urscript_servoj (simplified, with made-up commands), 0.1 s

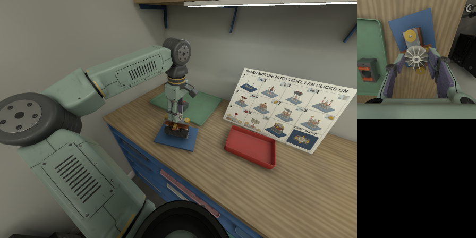R joints -65 113 71 108 61 99 69, 647 33 1014, 0 0 -100, -88 48 0, 51. Torso joints 613. Base. Head 3 42. Camera 240 4 1349, 74 4 -67, 5 -100 0
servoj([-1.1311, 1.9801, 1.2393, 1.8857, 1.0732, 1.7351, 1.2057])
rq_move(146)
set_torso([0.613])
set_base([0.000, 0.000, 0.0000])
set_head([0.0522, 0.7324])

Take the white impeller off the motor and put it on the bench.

servoj([-1.1303, 1.9899, 1.2255, 1.8719, 1.0618, 1.7484, 1.2093])
rq_move(168)
